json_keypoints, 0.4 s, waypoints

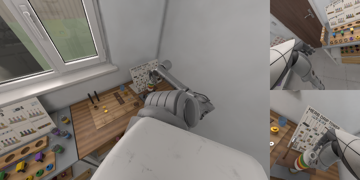R 217 -777 234, 2 0 -100, 73 -68 1, 20, tips 14 25 134, 17 76 135, 7 47 79, -11 44 71. L 451 510 372, 0 0 -100, -100 0 0, 104, tips 9 10 133, 25 -112 135, 6 -113 135, -11 -113 131. Base. Head -66 44. Camera 84 -76 774, 29 -66 -70, -91 -40 0
{"right": {"points": [215.2, -777.2, 353.7, 202.5, -763.8, 233.4, 231.7, -790.8, 233.9], "thumb": [14.4, 25.3, 133.9], "index": [16.6, 75.7, 135.2], "middle": [6.9, 46.8, 79.0], "ring": [-10.6, 43.8, 70.5]}, "left": {"points": [450.9, 509.6, 492.4, 389.2, 510.0, 372.4, 512.9, 509.9, 372.5], "thumb": [8.8, 10.0, 133.1], "index": [24.9, -112.4, 134.9], "middle": [6.5, -112.6, 135.3], "ring": [-11.3, -113.3, 131.3]}, "base": [0.0, 0.0, 0.000], "head": [-1.155, 0.769]}

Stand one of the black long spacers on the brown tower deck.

{"right": {"points": [228.0, -769.8, 390.7, 215.2, -757.4, 270.7, 242.6, -782.2, 270.8], "thumb": [14.3, 27.6, 133.4], "index": [16.6, 73.6, 134.7], "middle": [6.9, 46.9, 80.1], "ring": [-10.6, 44.1, 70.1]}, "left": {"points": [451.3, 510.6, 492.1, 389.3, 510.4, 372.2, 513.0, 510.5, 372.1]}, "base": [0.3, 0.5, 0.001], "head": [-1.145, 0.770]}
